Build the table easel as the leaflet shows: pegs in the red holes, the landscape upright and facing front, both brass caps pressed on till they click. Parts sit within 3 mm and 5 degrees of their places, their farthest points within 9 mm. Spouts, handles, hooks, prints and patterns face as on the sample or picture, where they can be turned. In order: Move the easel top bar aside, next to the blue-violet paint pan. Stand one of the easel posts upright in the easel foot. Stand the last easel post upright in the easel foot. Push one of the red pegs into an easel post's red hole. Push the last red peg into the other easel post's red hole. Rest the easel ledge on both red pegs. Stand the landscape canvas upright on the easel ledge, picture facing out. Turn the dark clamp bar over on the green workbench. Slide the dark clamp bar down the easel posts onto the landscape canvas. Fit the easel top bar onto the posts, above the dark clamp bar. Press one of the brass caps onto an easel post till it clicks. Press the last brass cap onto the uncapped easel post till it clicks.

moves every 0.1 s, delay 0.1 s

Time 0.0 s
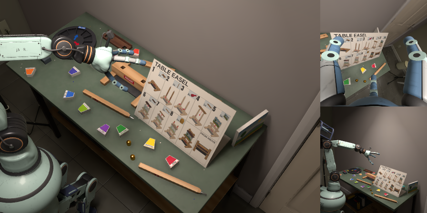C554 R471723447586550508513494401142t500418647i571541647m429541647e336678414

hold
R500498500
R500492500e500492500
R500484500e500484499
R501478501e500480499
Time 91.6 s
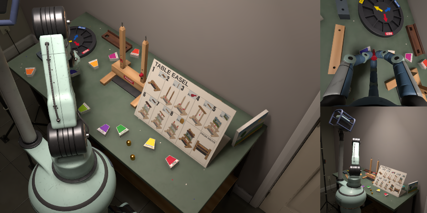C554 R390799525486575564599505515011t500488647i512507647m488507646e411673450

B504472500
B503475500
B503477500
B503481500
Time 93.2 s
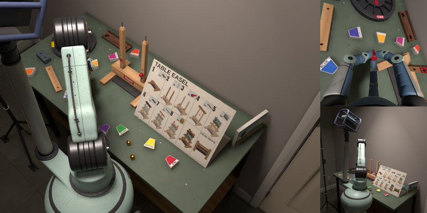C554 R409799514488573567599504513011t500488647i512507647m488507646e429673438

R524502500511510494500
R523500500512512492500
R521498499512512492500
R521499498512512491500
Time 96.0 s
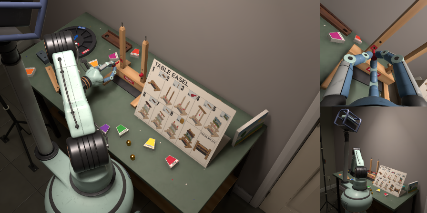C554 R438796518567511574574474438010t500489646i511507647m488508646e410704456

R504501504500501499500
R504501504
R504501504500501500500
R504500504
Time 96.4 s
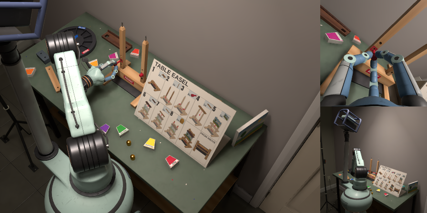C554 R440796519568511573573474437010t500489646i511507647m488508646e411705457

R503500504
R503501504
R502501503
hold
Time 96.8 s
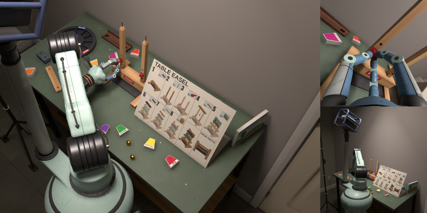C554 R441797521568511573572474436010t500489646i511507647m488508646e412706457

hold
R501500501
R502500502
R503500504
R504501505
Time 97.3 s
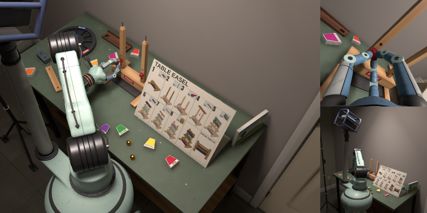C554 R442797521568511573572474436010t500489646i511507647m488508646e412706458

R505501505501500500500
R505500504
R504500504
R504501505
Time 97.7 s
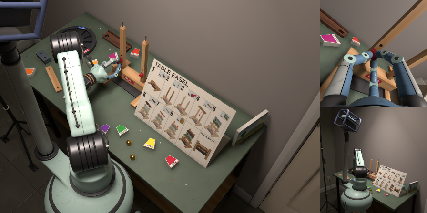C554 R443797523568510573572474436010t500489646i511507647m488508646e414706458

R504501505
R504501505
R504500504
R504500504
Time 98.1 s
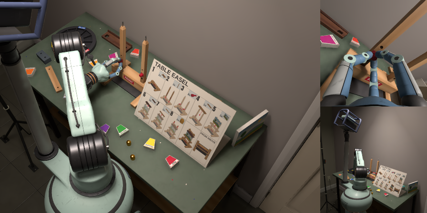C554 R445797525568510573572475436010t500489646i511507647m488508646e415707459

R504500504
hold
R500500500
hold
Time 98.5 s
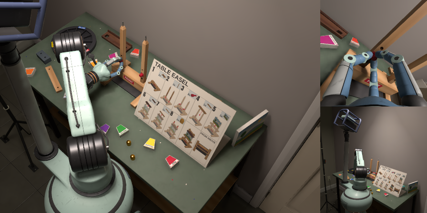C554 R446797526568510573572474436010t500489646i511507646m488507646e416707459

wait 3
Ri485492491m514492492
Rt500506497i490495495m509495495
Rt500501499i498499499m502499499
R500500501t500499500i501501500m499501500
Rt500497500i503502500m497502500
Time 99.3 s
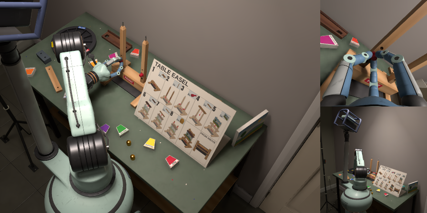C554 R446797526568510573572475436012t500488646i512507647m487508646e416707459

Rt500493500i506503500m494503500
Rt500490500i508504500m491505500
Ri506503500m491505501
Rm492505501
